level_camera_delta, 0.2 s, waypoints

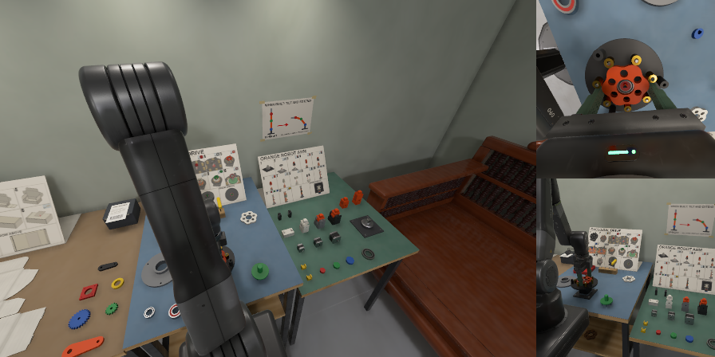R -182 648 425, -2 100 4, -33 -4 94, 81. Base. Camera 740, 0 58 81, 100 0 0

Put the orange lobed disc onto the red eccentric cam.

R500503501496500498490 B500500500
